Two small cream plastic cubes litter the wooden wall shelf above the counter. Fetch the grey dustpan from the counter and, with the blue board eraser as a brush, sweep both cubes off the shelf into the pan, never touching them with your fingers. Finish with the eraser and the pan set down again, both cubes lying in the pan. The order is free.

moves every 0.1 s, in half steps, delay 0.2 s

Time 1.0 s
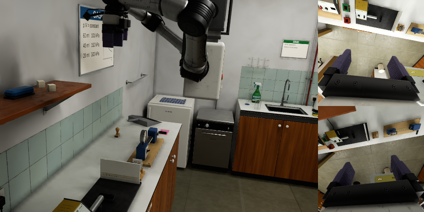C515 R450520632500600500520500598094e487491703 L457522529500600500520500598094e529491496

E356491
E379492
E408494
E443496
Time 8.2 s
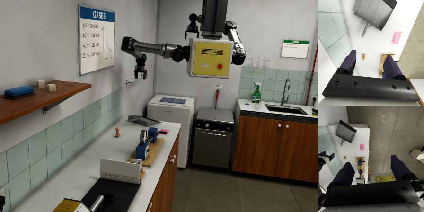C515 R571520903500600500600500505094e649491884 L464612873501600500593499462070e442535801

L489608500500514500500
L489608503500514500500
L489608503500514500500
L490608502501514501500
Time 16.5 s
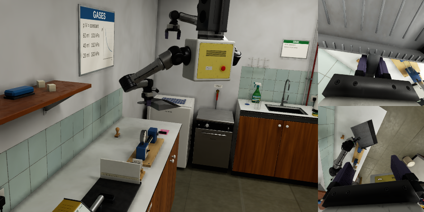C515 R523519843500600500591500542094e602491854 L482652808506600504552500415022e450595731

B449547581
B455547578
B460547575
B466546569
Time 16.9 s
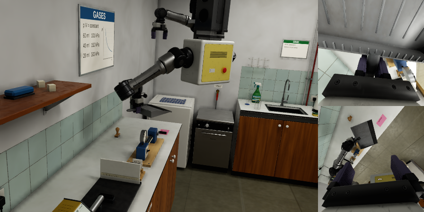C515 R497520795500600500578500562094e571491825 L465652752505600505571500430022e453595669

B472542562
B477537554
B483532546
B488526537
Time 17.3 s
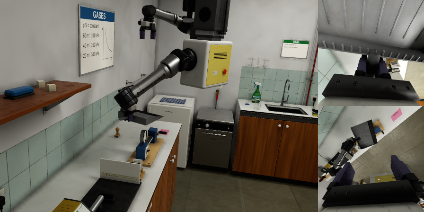C515 R478519752500600500564500577094e544491797 L456652703504600506584500446022e461595620

B491519528
B495512517
B498506508
B498504506
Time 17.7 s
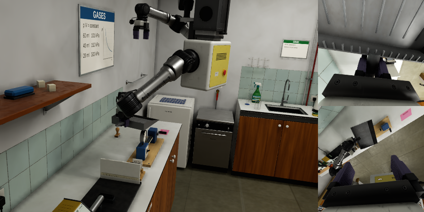C515 R470520728500600500555500584094e531491780 L454652677503600506590500456022e469595595

B496509513
B494518524
B491527536
B488535545
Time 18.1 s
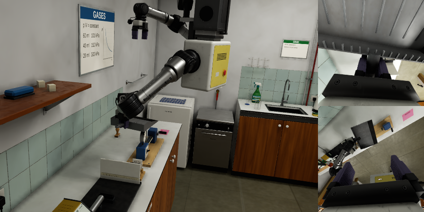C515 R468519722500600500552500585094e527491776 L454652671503600506591500458022e471595589

B486542554
B486549561
B488556568
B490562573
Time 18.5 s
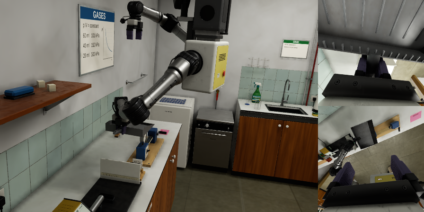C515 R461519695500600500541500591094e513491755 L453652642502600507595500470022e480595563

B491566577
B494570581
B499572582
B504572583
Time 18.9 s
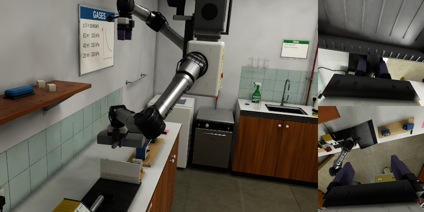C515 R452519646500600500521500598094e490491716 L455652592500600507600500491022e499595521

B508570581
B512566578
B515562575
B516557570
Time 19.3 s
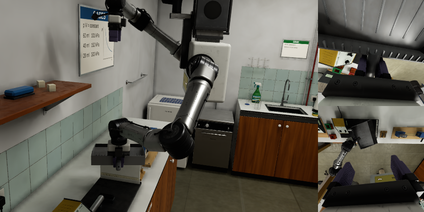C515 R448519588500600500497500600094e468491666 L464652537499600507599500515022e524595478

B517550563
B518542556
B517535548
B514528539
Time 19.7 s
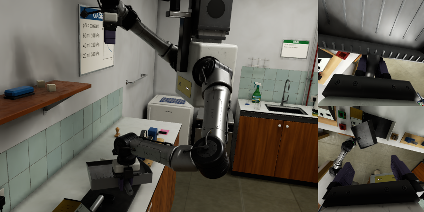C515 R450520546500600500478500598094e454491621 L475652499498600507594500533022e547595449

B511520529
B508512518
B504505508
hold
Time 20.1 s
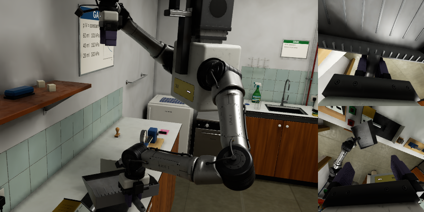C515 R454519515500600500465500593094e448491595 L485652472497600506589500546022e561595436

hold
hold
hold
R488506504498496501486 L499490507500496500500
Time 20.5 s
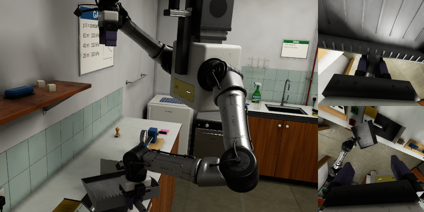C515 R454520513500600500463500593094e447491592 L486652470497600506588500548022e562595435

R476512511499494503500 L499476519500492500500
R458520518497488504500 L496460534502488499500
R442528522496484505500 L494446544502482499500
R425538529495480507500 L492432557500478500500
